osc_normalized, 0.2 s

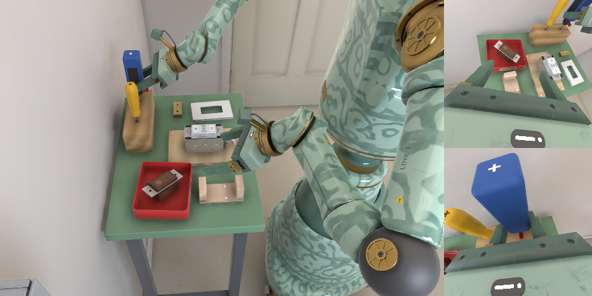R 648 -44 133, 83 18 -52, 20 -98 -2, 42. L 384 208 165, 77 -18 -61, -21 -98 1, 96. Base. Camera 324 740 769, 7 -67 -74, -99 -12 2

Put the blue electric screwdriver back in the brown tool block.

[0.000, 0.000, 0.000, 0.000, 0.000, 0.000, 0.44, 0.000, 0.000, 0.000, 0.000, 0.000, 0.000, -0.74, 0.000, 0.000, 0.000]
